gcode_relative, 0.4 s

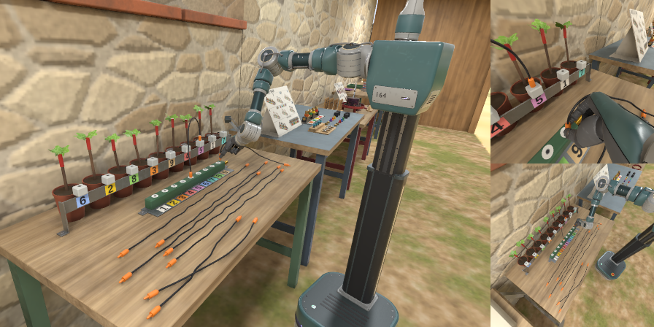R 272 -615 85, 39 -46 -80, -77 -64 0, 1, tips 14 35 125, 16 58 126, 7 45 64, -10 42 58, -21 41 52. Base. Camera 1140 343 558, -68 -63 -37, -70 72 6

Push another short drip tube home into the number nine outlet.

G91 G1 X4.7 Y-6.5 Z-7.3 A0.6 B1.0 C0.0 S0.0
